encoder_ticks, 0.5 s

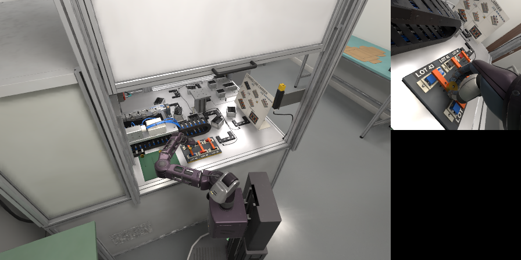R joints 89 14 91 99 -113 -60 42, 212 -580 64, -1 0 -100, -85 -53 1, 17, tips 11 24 104, 22 52 106, 6 54 105, -8 36 47, -18 35 43. Torso joints 601. Base. Camera 200 480 1252, -2 -72 -69, -100 3 0
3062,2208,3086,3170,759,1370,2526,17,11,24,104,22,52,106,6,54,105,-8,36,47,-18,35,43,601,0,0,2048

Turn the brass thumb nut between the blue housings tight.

3061,2209,3086,3168,758,1367,2530,37,12,15,105,20,64,106,6,63,105,-8,34,52,-18,34,47,601,0,0,2048
